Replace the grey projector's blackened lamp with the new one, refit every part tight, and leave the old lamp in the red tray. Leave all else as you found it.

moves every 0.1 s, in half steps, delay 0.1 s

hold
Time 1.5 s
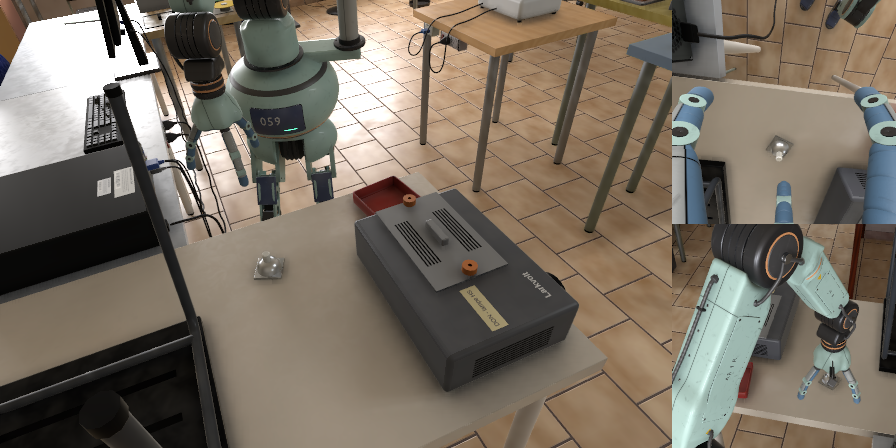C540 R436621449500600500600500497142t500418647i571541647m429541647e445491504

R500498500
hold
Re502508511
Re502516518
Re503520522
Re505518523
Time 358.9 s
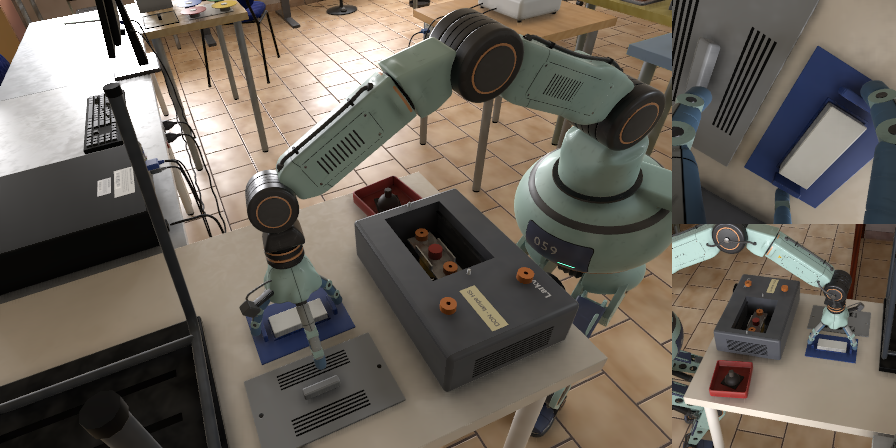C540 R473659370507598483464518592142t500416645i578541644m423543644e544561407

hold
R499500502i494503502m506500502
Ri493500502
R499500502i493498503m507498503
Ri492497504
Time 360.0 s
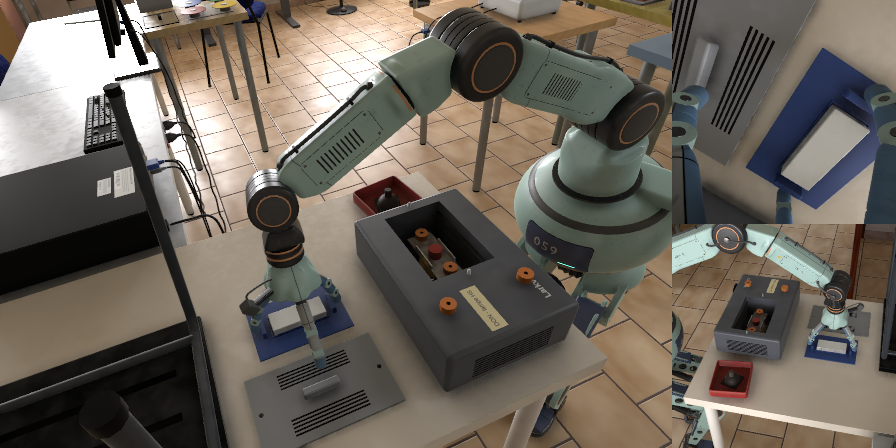C540 R473659371506598483464518592142t500415645i576544643m424544643e544561407

Rm510497505
Ri488497505m511497505
R500498500m512497505
R500488500i488497505
R500470500i487497505m513497505
R500444500
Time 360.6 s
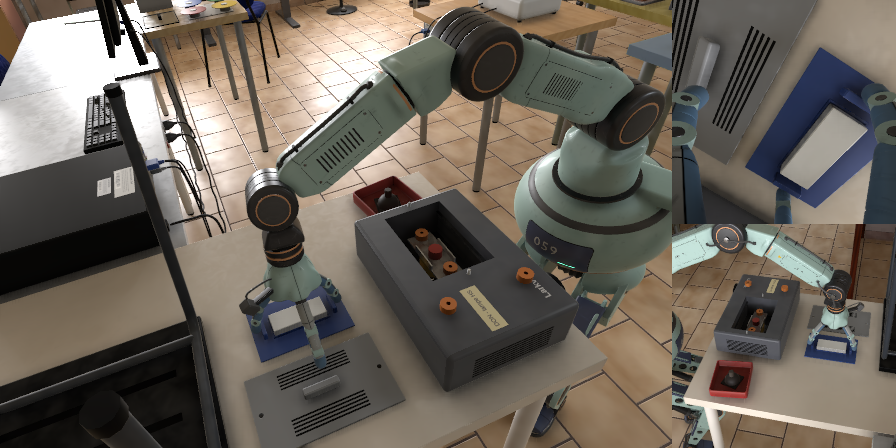C540 R473658370507598483464518592142t500415645i576543644m423543644e544560407

R500420500m514497505
R500398500i486497504
R505388504501496498500m515497505
R521394512499486497500
R545414522499472497500i485498505m516498505
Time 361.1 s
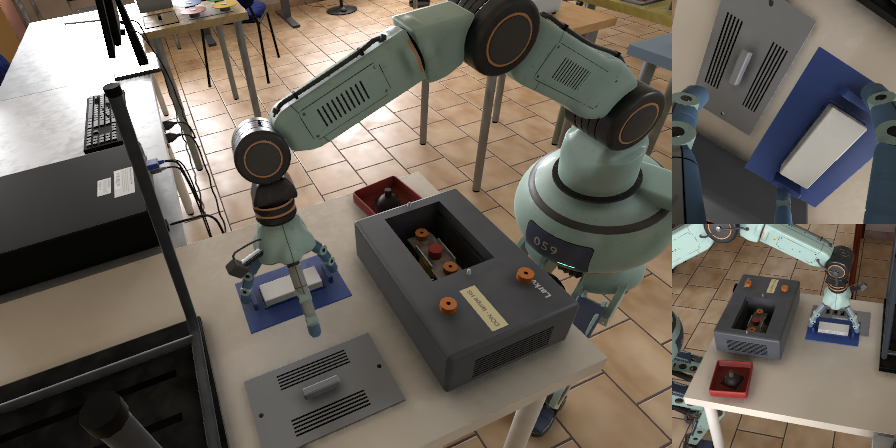C540 R473638371506598483464518591142t500415645i576542644m424543644e549552409

R575448535499454497500
R596476545498438495500m516498505
R605492550498432495500i483498506
R605500552500432494500m516499505
R606502553502432494500i482498506m517499505
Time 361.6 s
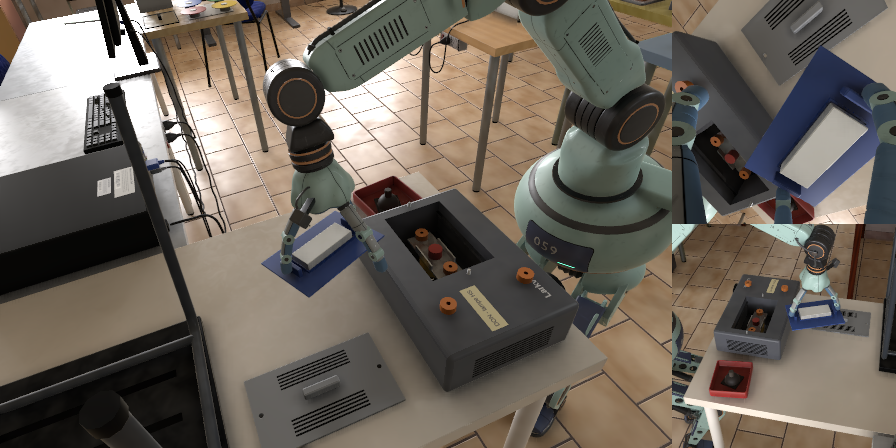C540 R494621381517598486427522565142t500415645i576542644m425542644e564534415

R609502552502432494500
R611500552502430494500i481498506
R609502552503430492500
R606502548503432492500i480498506m518498505
R600504546504436495500
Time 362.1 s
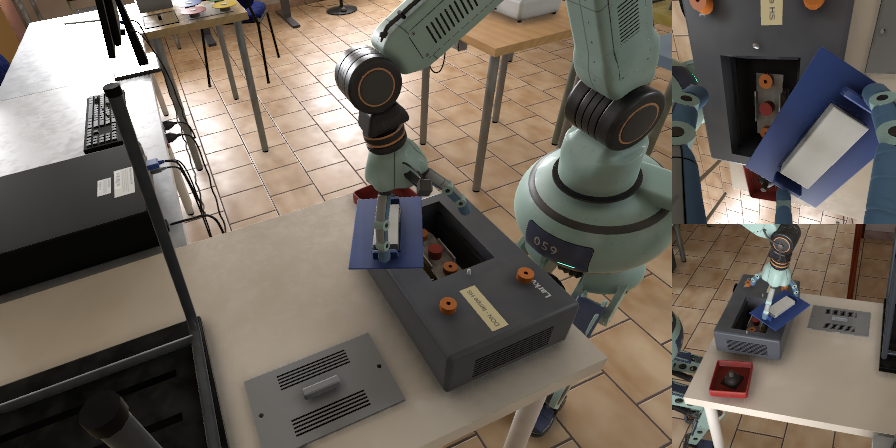C540 R525622396526597501404525507142t500415645i576543644m425543644e582521420

R581514540504448495500i480498506
R559524530503462497500i479498506m519498506
R531528515503478497500i479497506
R511526504
R502516501i479497506m520498506
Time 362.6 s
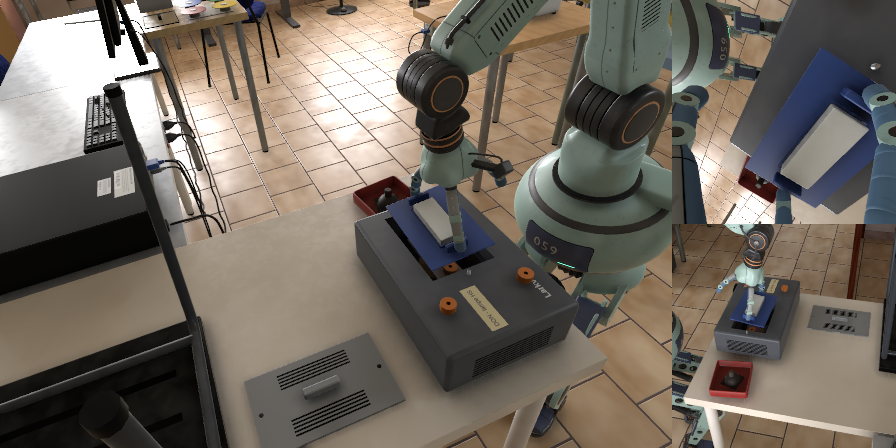C540 R543625405525596514409528468142t500415645i576544644m424543644e594516423

Ri479497506m521497506
Rm522497507
Ri478497507
Rm522497507
Ri478496507m523497507
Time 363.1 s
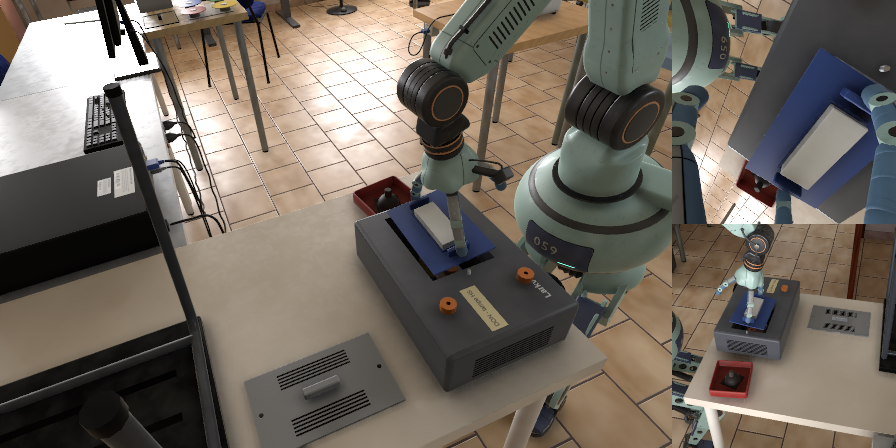C540 R544628405526595515410530468142t500415645i575543644m424543644e593517422

R499504497500498500500i477496507m523497507
R499508497502498501500m524497507
R499510497
R501510498i476496507
R499508497m525496507
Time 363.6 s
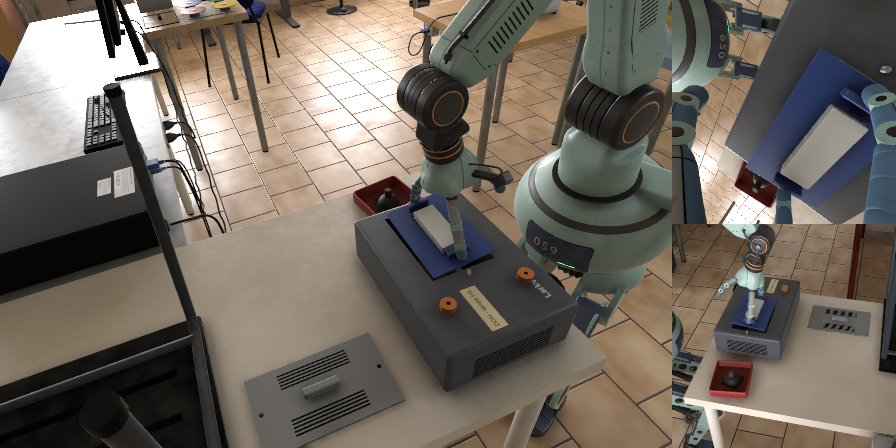C540 R544629405526595516410530467142t500415645i575543644m424543644e592517422

hold
R497502497i475495506m526496507
R498504495
R499506497
R500508500m527496507
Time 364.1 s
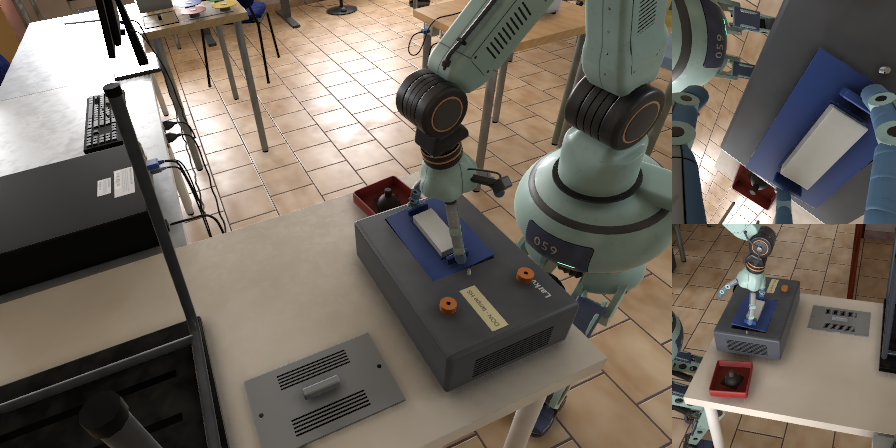C540 R543631404526595516410530467142t500415645i575543644m424543644e591518421

R502510501i475496507m528495508
R502512501
R500514500497500501500m529495508
R502514501497500503500
R503514503496500505500m530495508
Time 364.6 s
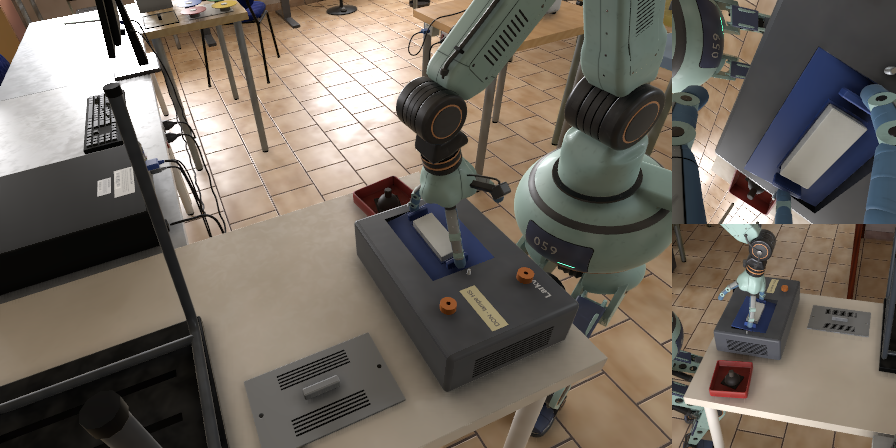C540 R543634404525595515410529467142t500415645i575542644m424543644e589518420

R503514503494500506500i474496507
R503514503493500508500
R503514503493500508500i473496507m530495507
R504510501495500507500m530495507
R502506501497500503500m531495507
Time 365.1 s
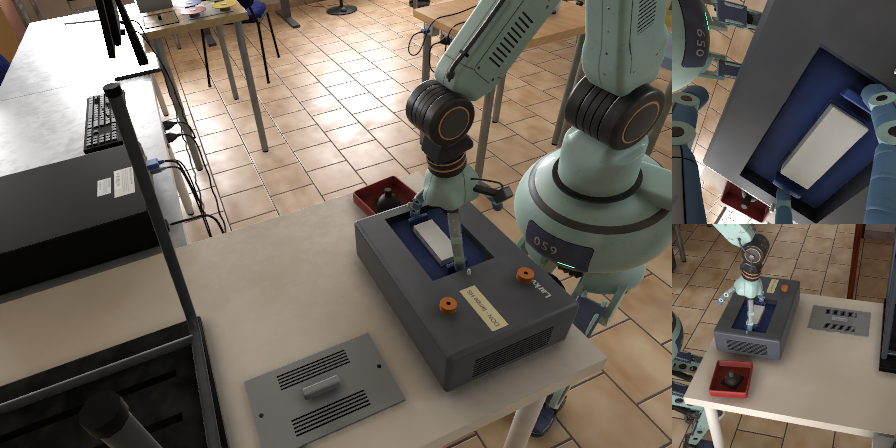C540 R544638405520598510409522466142t500415645i575543644m424543644e591517421

Ri472496507
R500502500
Rm532495507
Ri471496508
Rt500492496i478500505m525499505
R502502501t500488492i485503502m518502502
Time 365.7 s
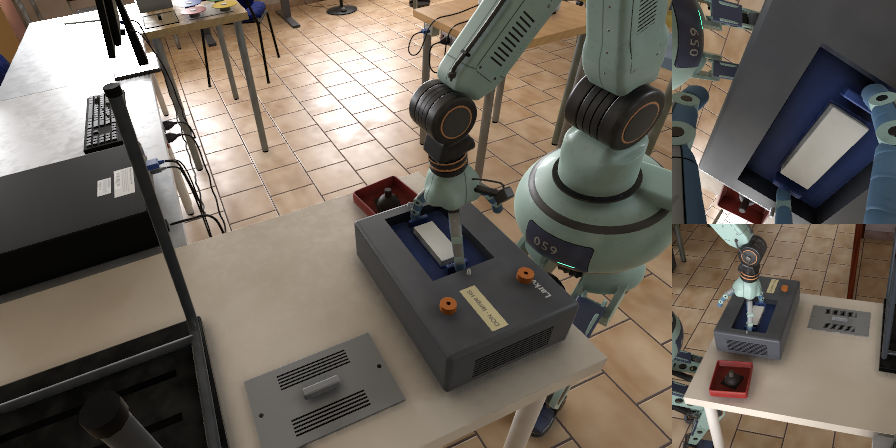C540 R544639405519598508408520465142t500415645i576543644m425543644e592517422

R504502501i487504501m516503501
R504502501i488504500m514503500
R504502499i490503500m512502501
R506500500i491502501m510501502
R506500502i493502501m509501502
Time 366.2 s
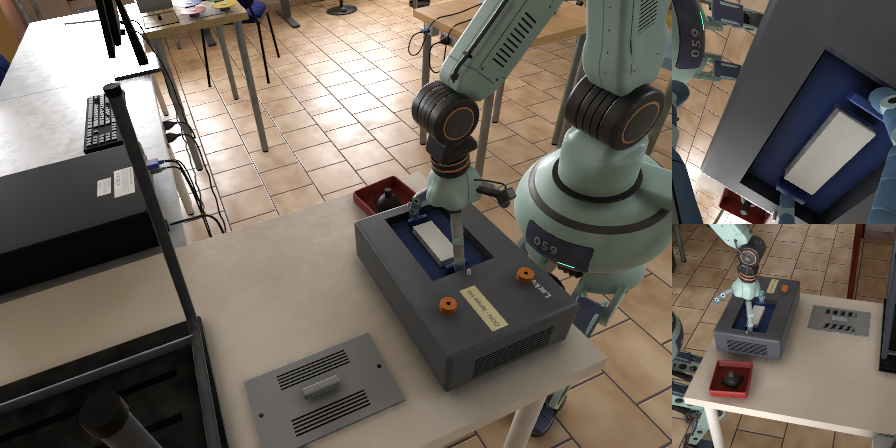C540 R545640405519598508408520465142t500403637i576548640m424549639e592517422

Ri494502501m508501502
R502500501i495502501m506501502
R502500501i496502501m505501502
Ri497502501m503500502
R500500500499500502500i499501501m502499502
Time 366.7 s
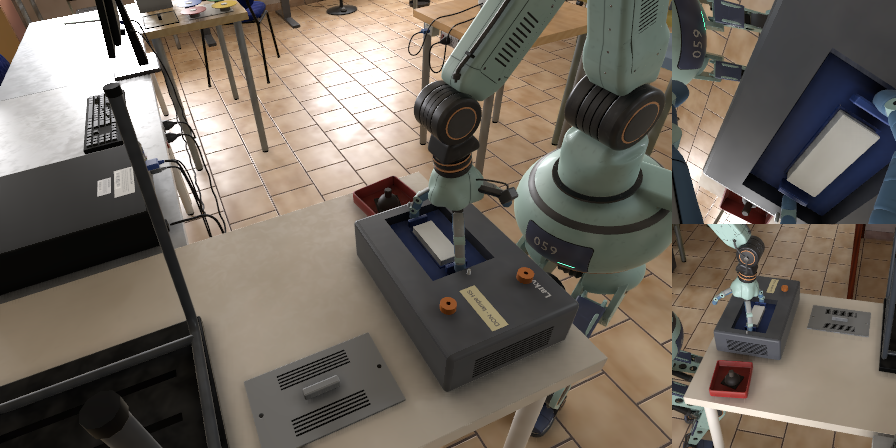C540 R546640406519598509408520465142t500403637i577551638m424552638e592517422

Ri500500501m501498502
Ri501499501m500498502
Ri502499501m498498501
Ri503499500m497498500
Ri504499499m495497499
Ri505499498m495498498
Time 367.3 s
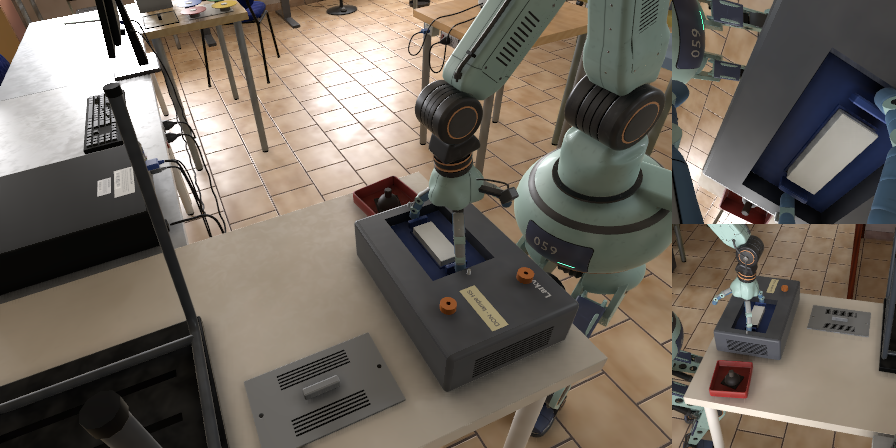C540 R546640406518598508408520465142t500403637i578552639m422550640e593517422

Ri506498497m495499497
R500498500i507498497m494500497
R502486501i508498496m494500496
R502472501t500506504i500494502m501497502
R501462498t500512508i493492506m507494506
R499458497500498500500i493494506
R499460497t500510507i491495506m509495506
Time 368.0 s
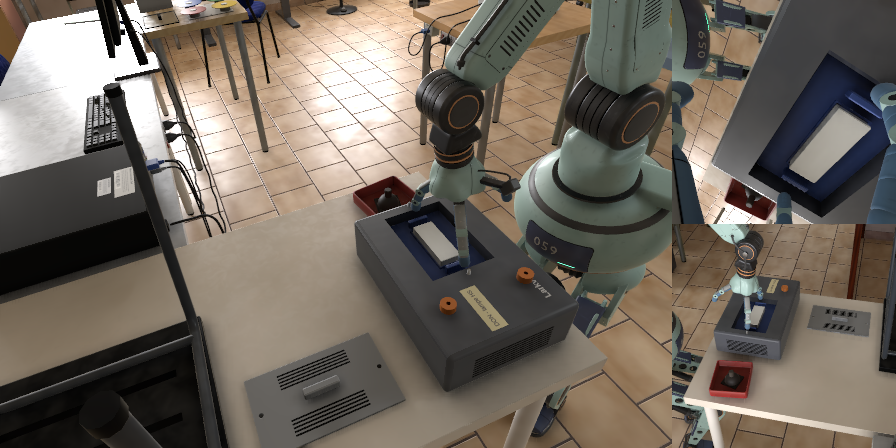C540 R546634405518598508408520465142t500408640i579545641m420546640e596515424

R497462497500498500500t500509503i492495503m509495503
R489472490500492500500t500508502i491495502m509495502
R478482479499484502500t500507501i488493501m512493501
R470490470499480502500t500505500i490494500m511494500
R466494464497476501500t500505500i490495500m510494500
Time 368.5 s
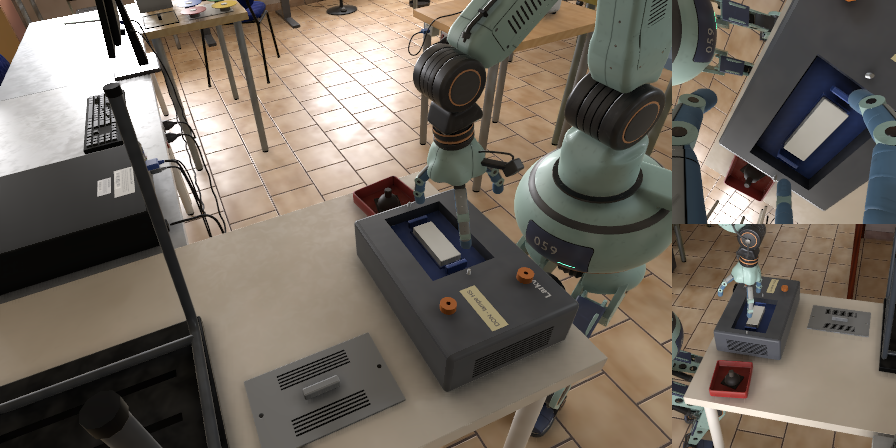C540 R543626403517598509411519459135t500422647i564537647m435537647e599514425

R459498460497470503500t500509500i491495500m510494500
R454500456497468503500t500509500i490495500m510494500
R451500453497466503500t500509500i490494500m510494500
R452500451496466505500t500508500i491494500m510494500
R452500451496466505500t500508500i490494500m510494500
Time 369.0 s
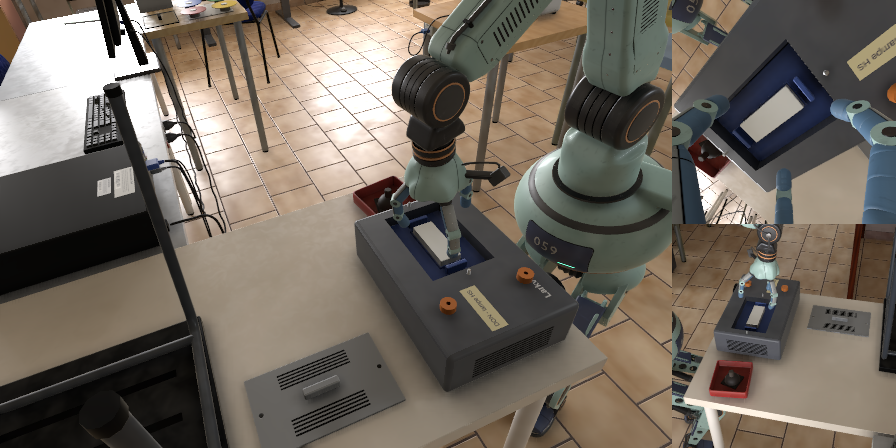C540 R532625392512599511426516435103t500434647i549529647m451528647e590518420

R451500453497466503500t500509500i490494500m510494500
R451500453497466503500t500509500i490494500m510494500
R451500453495466502500t500510500i489494500m510494500
R451500453495466502500t500510500i489494500m511494500
R451500453495466502500t500510500i489494500m511494500
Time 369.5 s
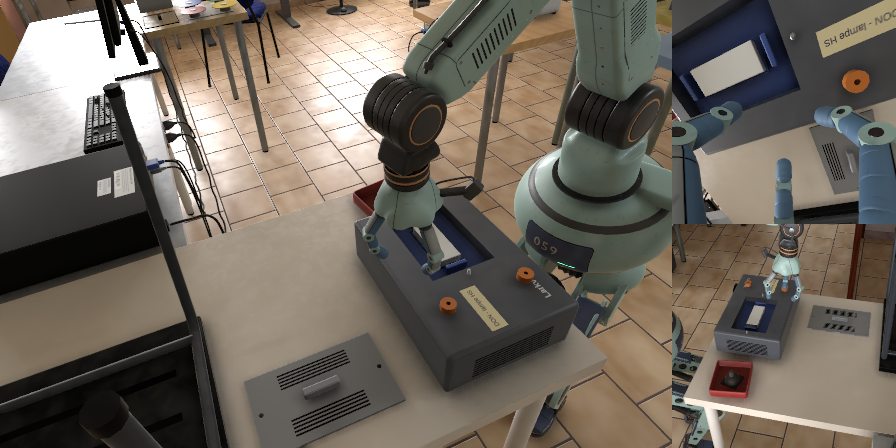C540 R518625378506599511450512414073t500447647i536520647m465520647e581524412

R451500453495466502500t500512500i495497500m505497500
R451500453495466502500t500512500i495497500m505497500
R452500451495466502500t500513500i496498500
R452500451495466502500t500507499i498499499m502499499
R449500452495464502500t500505498i492495497m508496497
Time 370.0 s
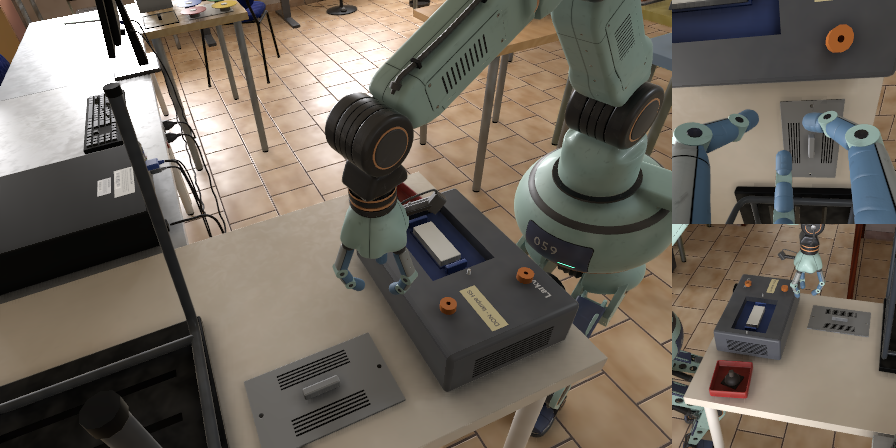C540 R504625365502600508481508402046t500465647i525514647m475514647e572532405

R449500452494464500500t500505500i499500500m501500500
R451500453494466500500t500506499i493496498m506497498
R452502455496468501500t500511497i488493495m511493495
R454504456496468501500t500501500i502501501m498501501
R456508457496468501500
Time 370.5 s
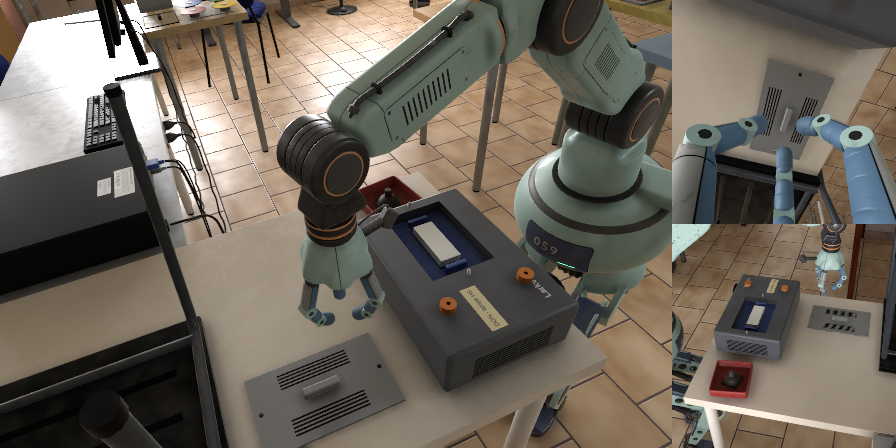C540 R490625352500600504514504401028t500475645i517510645m482511644e561545398

R465516466496476501500
R475524476497484501500
R482538485498490499500i502501500
R489554490498492499500
R493560495
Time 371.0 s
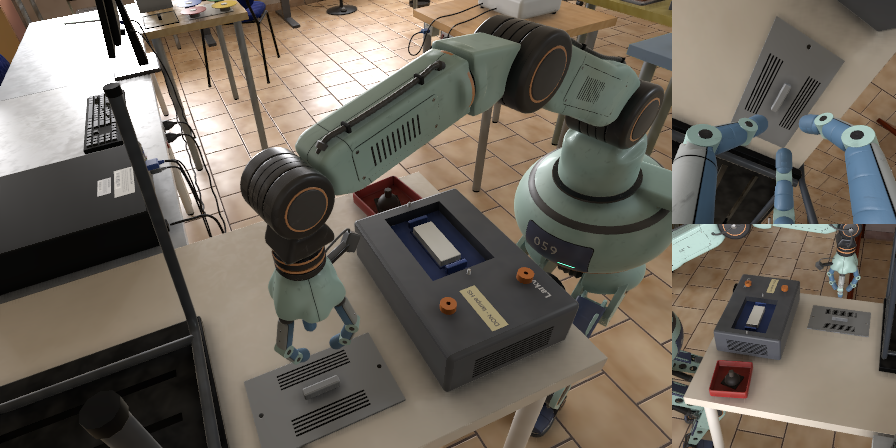C540 R482631343500600501534501406037t500473646i523513647m477513646e553560392

R499556497
R500554500
R500550500
R500540500
R500528500
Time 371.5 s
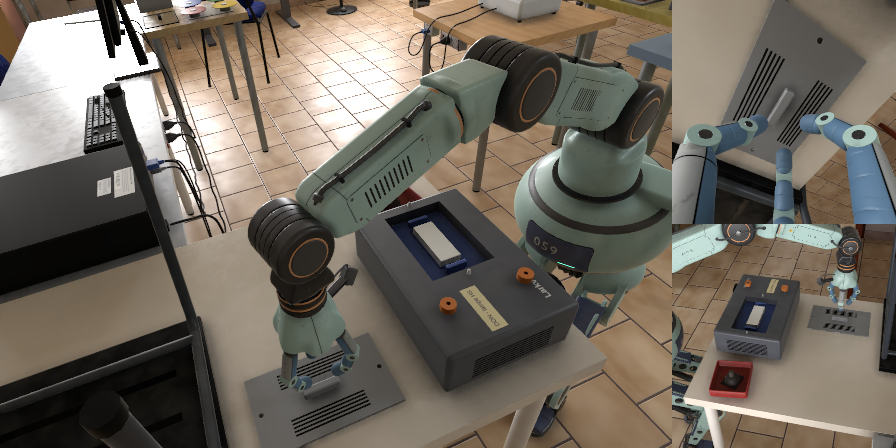C540 R481645343500600501536501407037t500473646i523513646m477513646e551565391

R500520500
R500512500
R500506500
hold
hold
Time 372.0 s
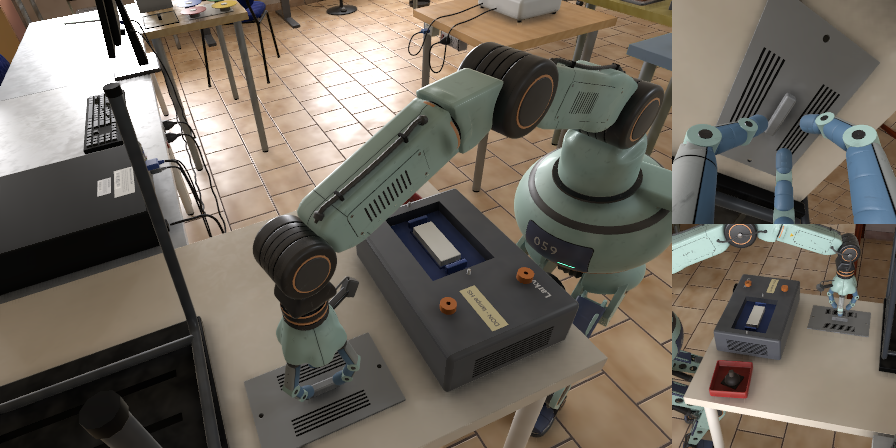C540 R481651343500600501536500407037t500473646i523513646m477513646e550567390

hold
R500512500
R501524503
R499532502
R499532502500502500500
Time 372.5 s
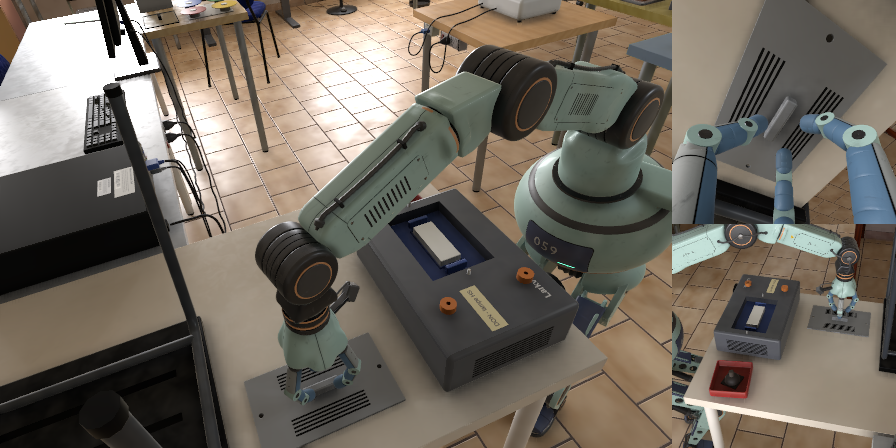C540 R481654343500600500536500407037t500473646i523513646m477513646e550567390

R499528502
R500520500
R500510500
R500504500
Rt500504500i496498500m504498500
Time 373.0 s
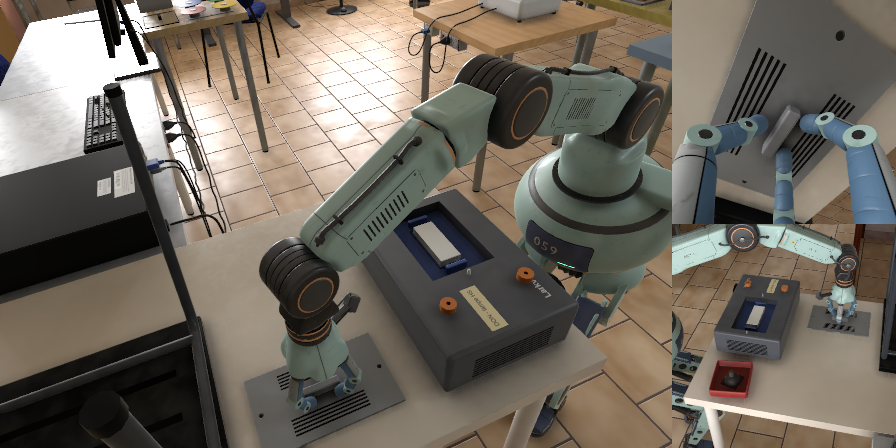C540 R481660343500600501535500406037t500473646i523513646m477513646e549570390

hold
Rt500504500i496498500m504497500
Rt500504500i496497500m504497500
Rt500504500i496497500m504497500
Rt500504500i496497500m504498500
Rt500504500i496498500m505498500
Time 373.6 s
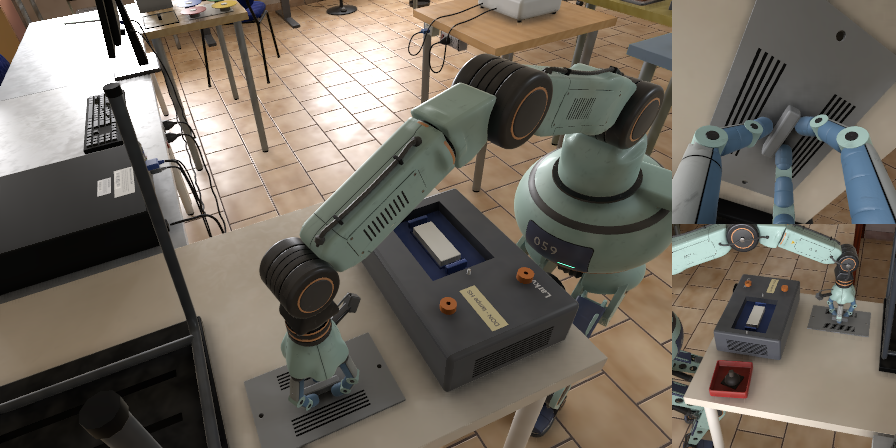C540 R481660343500600500535500406025t500479646i518510647m482510647e549570390

Rt500504500i495498500m505497500
Rt500499500i499500500m505497500
Rm505496500
Rm506496499
Ri501500500m506496499
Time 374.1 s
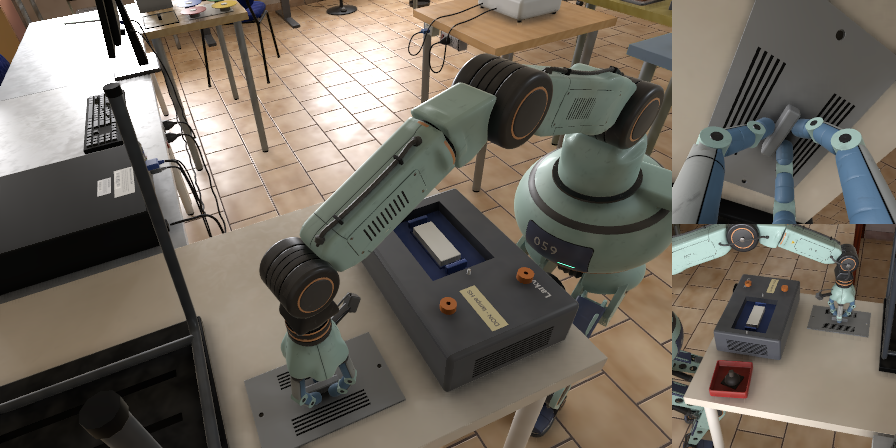C540 R481660343500600500535500406019t500480647i514509647m487508648e549570390

Rt500502499i499499499m503498498
Rt500510496i489493494m511493493
Rt500518491i479488487m519487485
Rt500522488i476486483m523484481
Rt500522488i483487487m519484484
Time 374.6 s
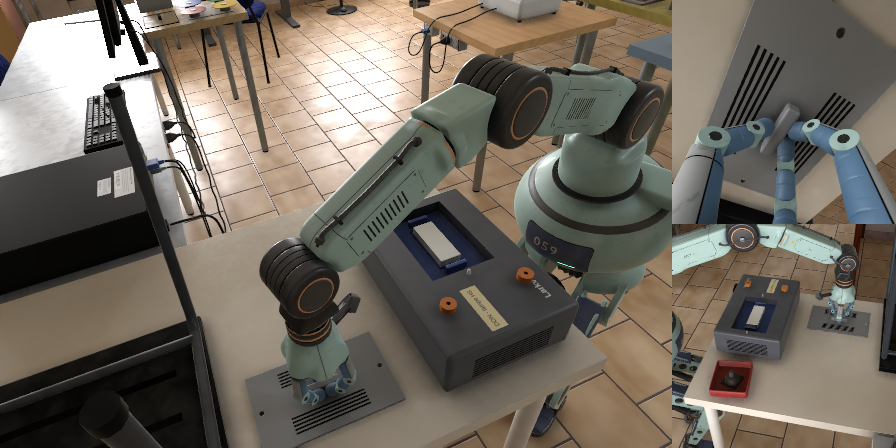C540 R481660343500600501535500406009t500481646i508506644m495506645e549570389

Ri485488489m518484485
Rm517484485
Ri485487489m517483485
hold
R500496500
R500486500t500521489i486487488m516482485
R500472500
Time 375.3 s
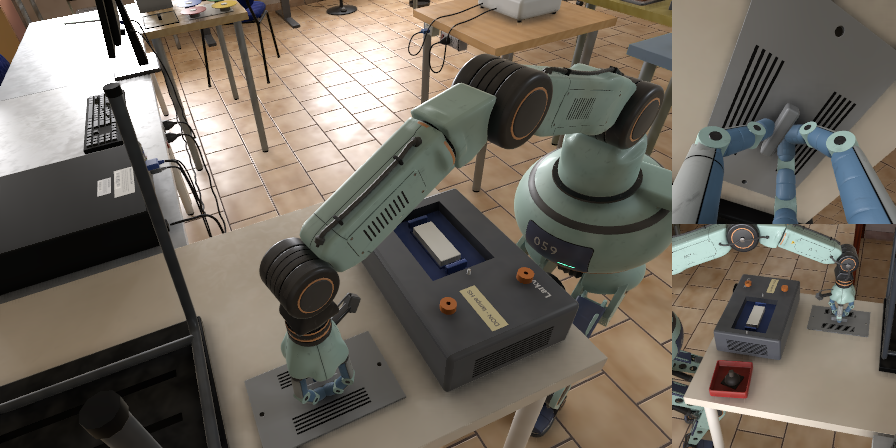C540 R481660343500600501535500406007t500481646i507506643m495506645e549570390

R500444500
R500418500i487486489m515482486
R502398501
R503388503
R510394512500508500500
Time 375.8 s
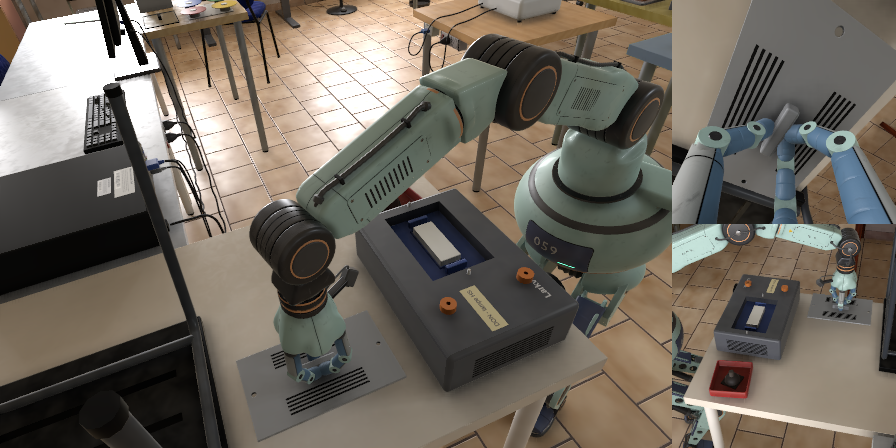C540 R481643343500600500535500406007t500481646i507505643m495505645e552563391

R524416528500522500500t500522488i488486489m514481486
R547450553501542498500
R567478575501558498500
R580492586500566500500
R583498589500570500500i489486490m513481487
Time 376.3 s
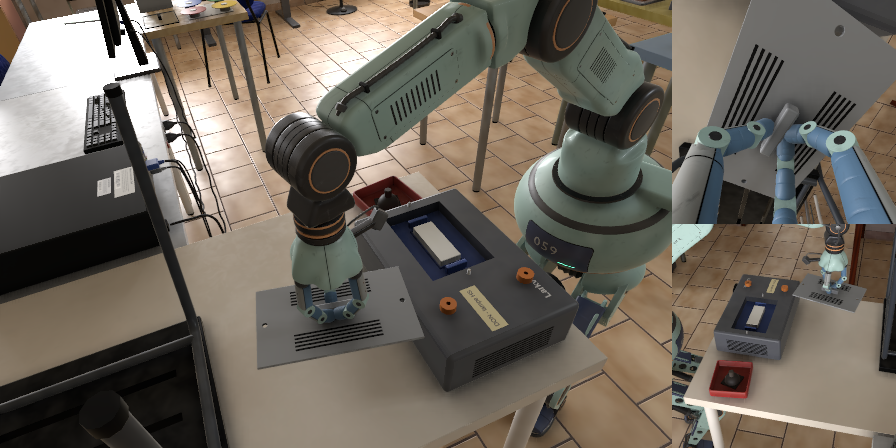C540 R490624354500600500506500400007t500481646i507505643m495505645e562543400

R582500591501570498500
R582500591503570497500
R582500591503570499500m512480487
R582500591501570498500
R581500588501570498500i490486491m511480487
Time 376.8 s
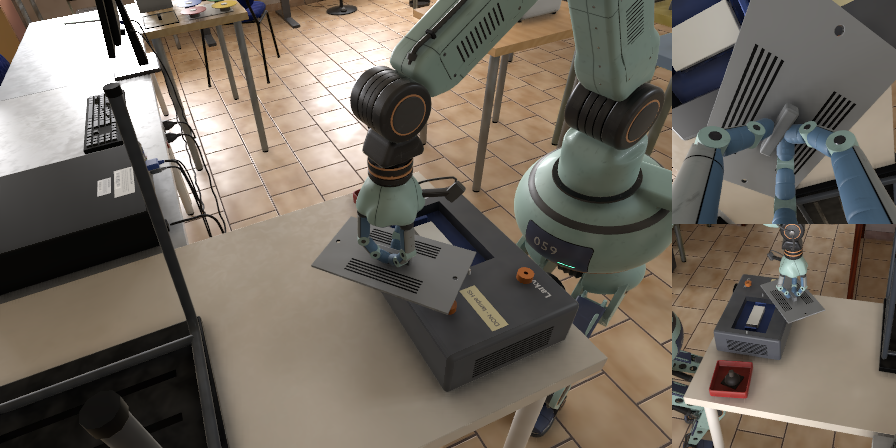C540 R513624379499600500443499418007t500481646i507505643m495505645e583522415

R578502585501568498500
R564508570501556498500
R547518553503542499500
R525524530503522499500t500523487i491486491m510480487
R509524512501508498500
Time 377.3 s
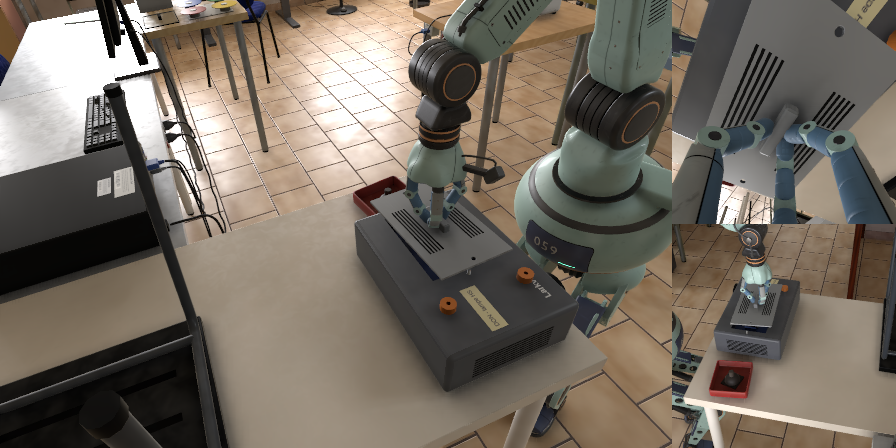C540 R532626399499600500408499462007t500481646i507505643m495504645e600514425

R501514503501502498500
R500504500t500524487i492486492m510480488
hold
hold
R496508499501500498500
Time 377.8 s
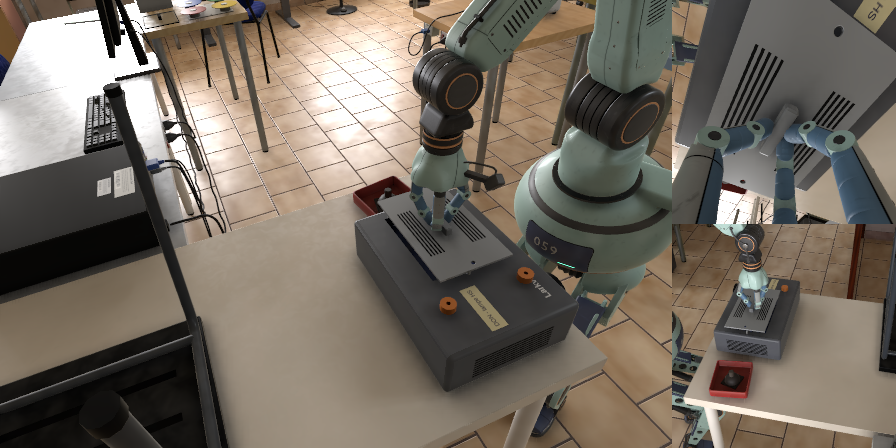C540 R534629401500600501406500465007t500480646i507504643m495504645e599514425

R494514500501500496500
R494514500i493485492
R498512499
R500512500
R500512500t500524486m509481489
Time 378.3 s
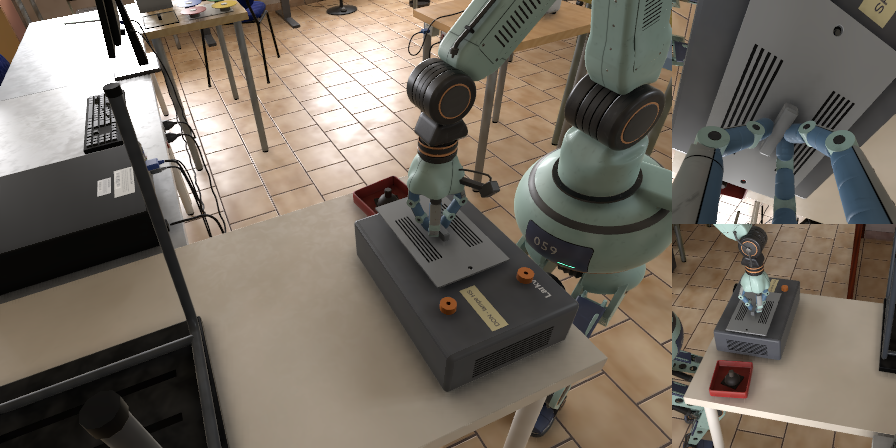C540 R533633401502600501406502465007t500480646i507504643m495504645e596515424

R500510500
R500508500i494484492
R500506500
R500502500
hold
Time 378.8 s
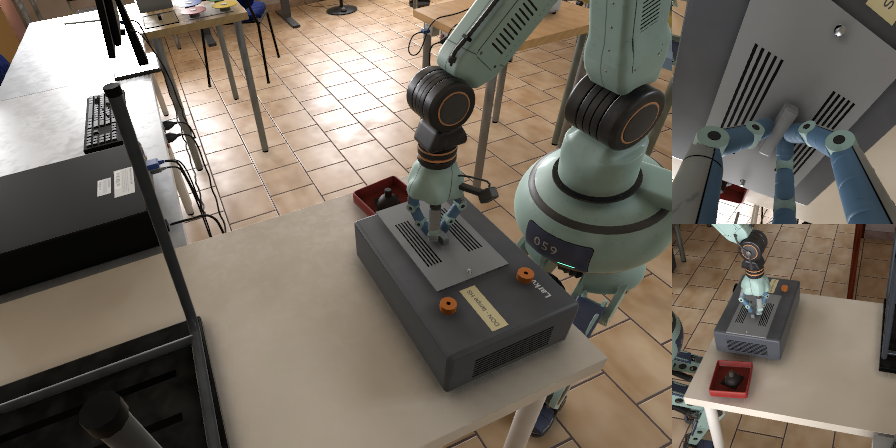C540 R532635401501600501406502465008t500480646i507504644m495504645e594516423

hold
Rt500513494i496494497m506493495
Rt500501500i499500500m501500500
Rt500498500i502501500m498501500
Rt500496500i504502500m496501500
Rt500491500i511505501m486507500
Rt500490500i515507502m482508501
Rt500495500i512506502m484508501
Rt500503500i506504502m492503501
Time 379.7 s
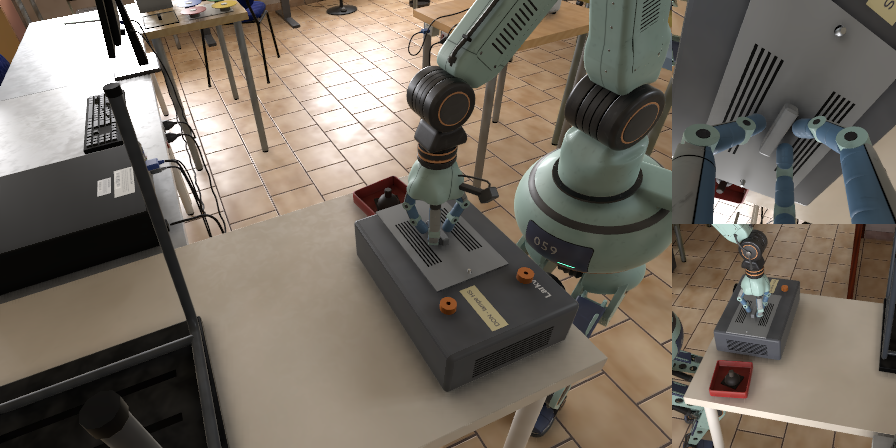C540 R532635401501600501406502465032t500470646i518510645m482511646e594516423

Rm498501501
hold
R500494500
R500482500
R501470498498498499500t500502500i497498499m504498499
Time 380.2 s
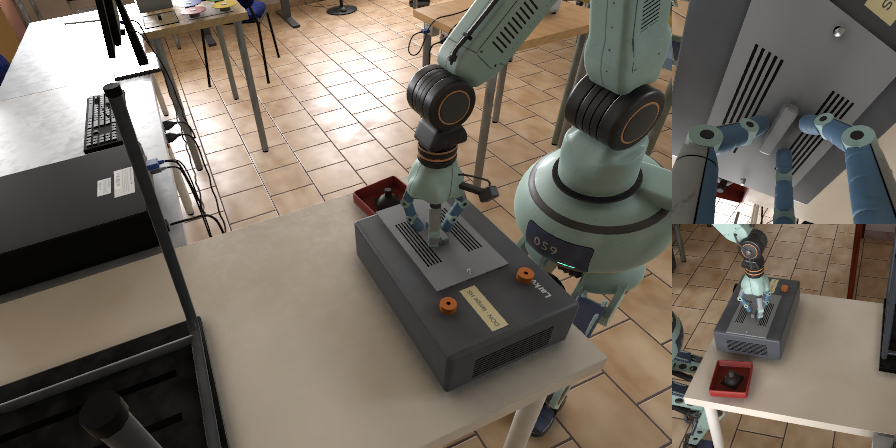C540 R532634401501600501406502465036t500474646i522513647m477513647e594516423

R499462496498496499500t500509497i488493495m512493495
R500468481500484500500t500504499i495497498m505497498
R498484457500464500500t500511496i487492494m513492494
R497498431500442500500t500497502i505503503m495503503
R496500409500422500500m495503503
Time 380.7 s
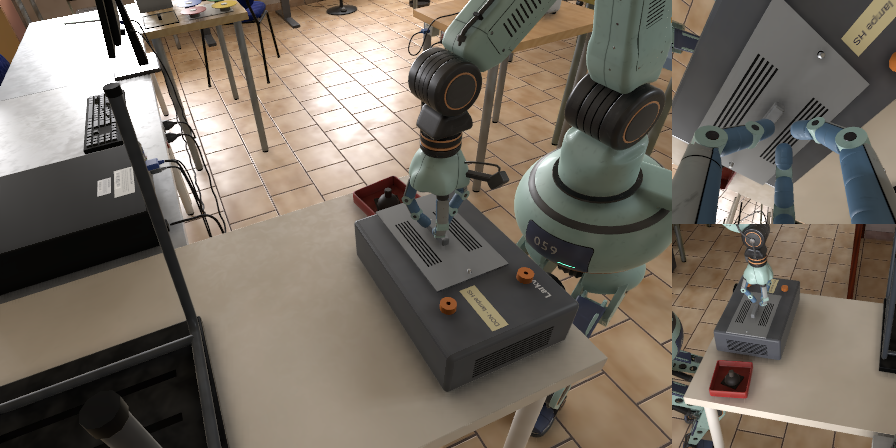C540 R532627394501600501415502447014t500483644i512507643m487507643e597515424

R498500397499410502500
R497500395497408501500
R497500401497414501500
R496500416497428501500
R498502440498448499500
